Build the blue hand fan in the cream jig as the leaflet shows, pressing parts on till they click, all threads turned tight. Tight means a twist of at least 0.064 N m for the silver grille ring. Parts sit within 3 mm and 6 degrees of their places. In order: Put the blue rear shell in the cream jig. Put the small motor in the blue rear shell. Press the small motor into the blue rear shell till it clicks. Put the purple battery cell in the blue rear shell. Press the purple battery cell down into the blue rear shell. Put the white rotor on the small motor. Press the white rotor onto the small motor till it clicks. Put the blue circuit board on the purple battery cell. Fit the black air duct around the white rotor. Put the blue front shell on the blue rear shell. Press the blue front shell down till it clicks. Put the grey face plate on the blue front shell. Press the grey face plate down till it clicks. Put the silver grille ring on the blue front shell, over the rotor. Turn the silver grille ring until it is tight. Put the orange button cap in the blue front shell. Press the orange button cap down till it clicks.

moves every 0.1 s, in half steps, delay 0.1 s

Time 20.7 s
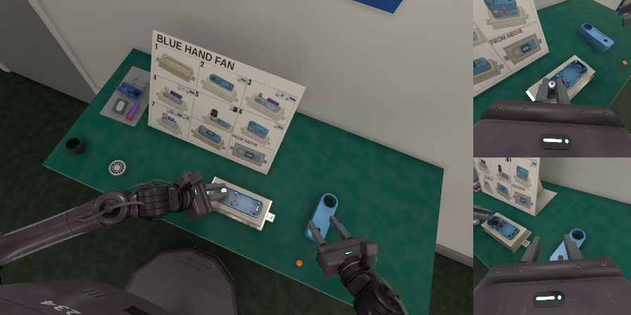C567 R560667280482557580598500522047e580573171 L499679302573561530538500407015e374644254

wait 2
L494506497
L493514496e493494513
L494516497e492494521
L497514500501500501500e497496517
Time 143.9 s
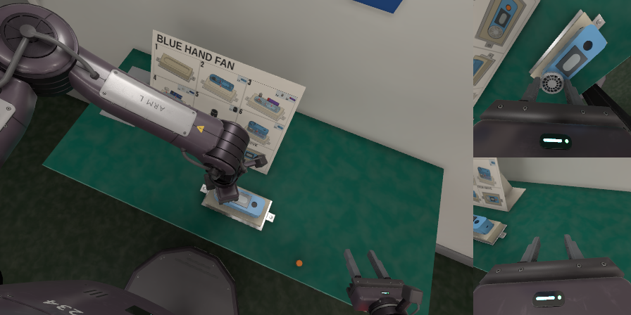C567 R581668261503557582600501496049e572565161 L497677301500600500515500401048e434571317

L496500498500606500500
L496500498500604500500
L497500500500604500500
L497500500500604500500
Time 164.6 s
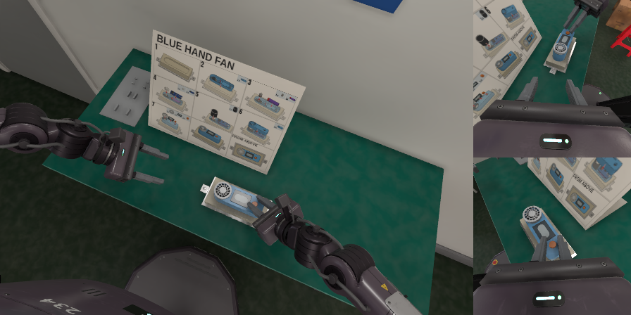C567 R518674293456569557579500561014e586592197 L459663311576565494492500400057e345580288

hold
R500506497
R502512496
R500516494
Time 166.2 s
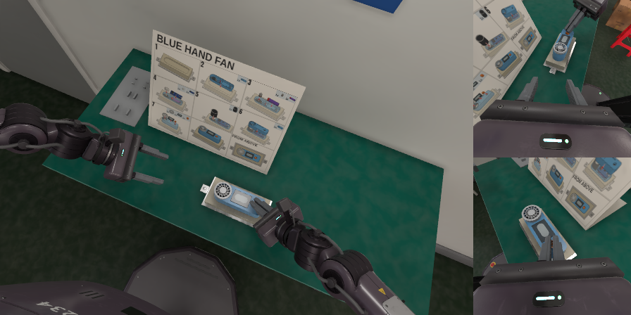C567 R518676293455567559579499561003e586592196 L459663310576565494492500400057e346580288

R503494489
R503474492494500497500 L501498499
R506456492499500499540
R513458476499500499540
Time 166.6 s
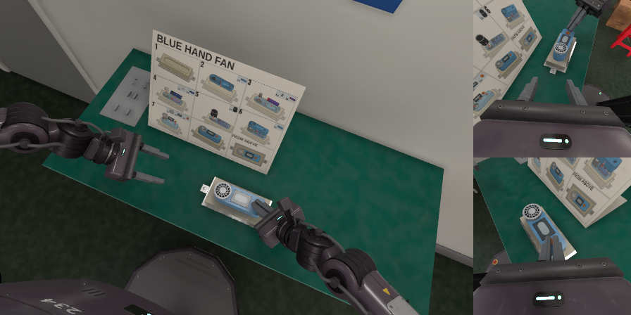C567 R519674292456569557579500561003e586591195 L459663311576565494492500400057e346580288

R525466462500500500540
R539464449500500500540
R547460439500498500540
R544462439500498500540
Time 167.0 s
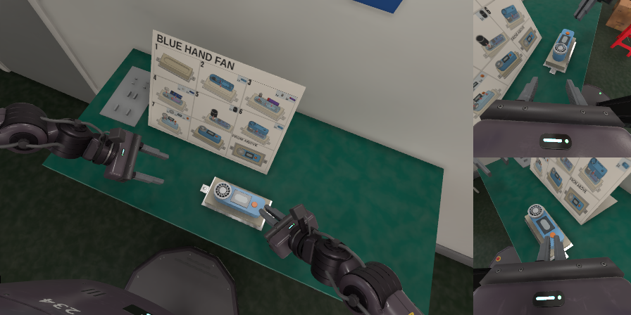C567 R525665284456570557579500561014e584583183 L459663310576565494492500400057e345580288

R537470449500500500540
R526478464500500500537
R515486478
R507494490
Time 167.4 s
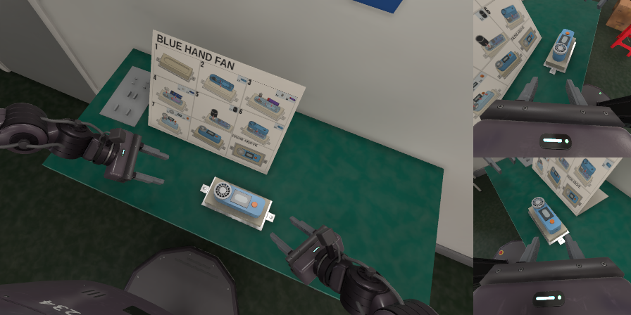C567 R533658273456570557579500561059e579573169 L459663310576565494492500400057e346580288

R502498496
hold
hold
hold
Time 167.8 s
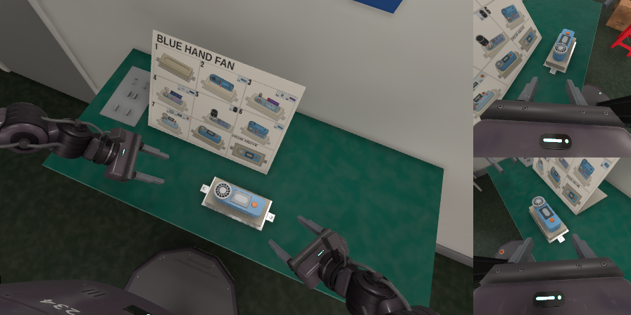C567 R534657272456570557579500561080e578572167 L459663311576565494492500400057e346580288

hold
hold
hold
hold
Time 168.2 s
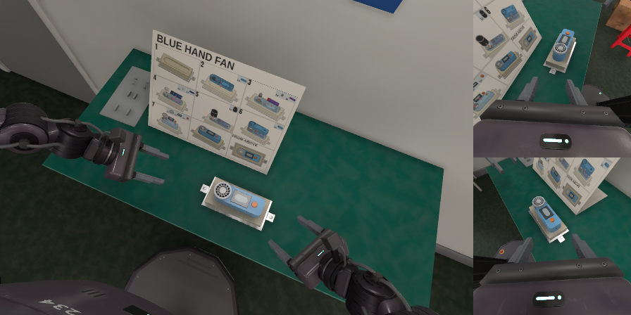C567 R534657272456570557579500561080e578572167 L459663310576565494492500400057e346580288

hold
hold
hold
hold
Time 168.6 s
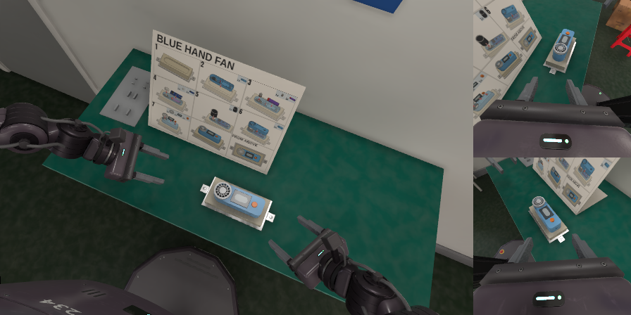C567 R534657272456570557579500561080e578572167 L459663310576565494492500400057e346580288

done
